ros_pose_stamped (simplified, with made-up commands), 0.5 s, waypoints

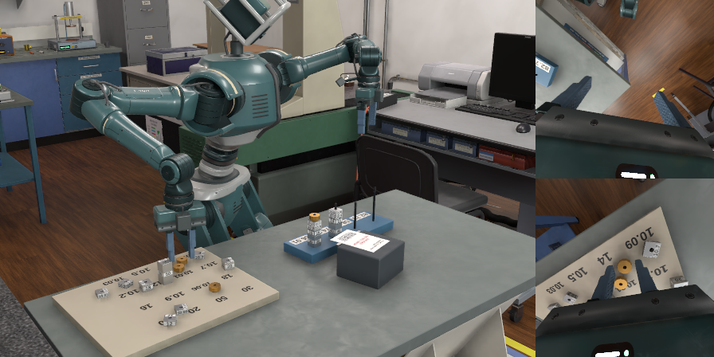R 141 -533 44, -1 0 -100, 70 72 -1, 36. L 381 169 210, 0 0 -100, 0 100 0, 110. Base. Camera 879 -1665 678, -39 86 -32, 91 41 -1
right_pose: {position: {x: 0.1412, y: -0.5332, z: 0.0435}, orientation: {x: -0.377, y: -0.926, z: 0.004, w: 0.004}}
right_gripper: {position: 0.0362}
left_pose: {position: {x: 0.3810, y: 0.1688, z: 0.2102}, orientation: {x: -0.001, y: 1.000, z: 0.000, w: 0.000}}
left_gripper: {position: 0.1100}
base: {forward: 0.0000, left: 0.0000, turn_left: 0.000}

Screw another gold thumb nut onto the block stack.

right_pose: {position: {x: 0.1413, y: -0.5335, z: 0.0338}, orientation: {x: -0.377, y: -0.926, z: 0.004, w: 0.005}}
right_gripper: {position: 0.0202}
left_pose: {position: {x: 0.3809, y: 0.1689, z: 0.2096}, orientation: {x: -0.001, y: 1.000, z: 0.000, w: 0.000}}
base: {forward: -0.0001, left: -0.0001, turn_left: 0.000}
